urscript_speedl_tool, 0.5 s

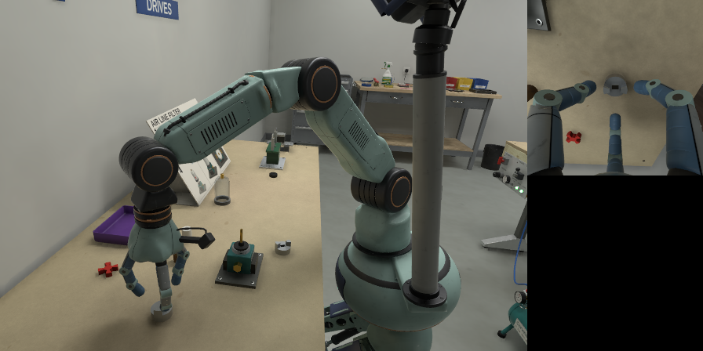R -174 438 480, 0 100 -1, -54 -1 -84, 59, tips 0 -37 147, 32 19 147, -33 19 147. Base. Camera 497, 2 38 92, 100 -4 0

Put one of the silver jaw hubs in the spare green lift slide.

speedl(in_tool([-0.001, 0.002, 0.069, 0.02, -0.01, 0.00]), a=5)
rq_move(149)
set_thumb([0.000, 0.000, 0.000])
set_index([0.000, 0.000, 0.000])
set_middle([0.000, 0.000, 0.000])
set_base([0.000, 0.000, 0.000])
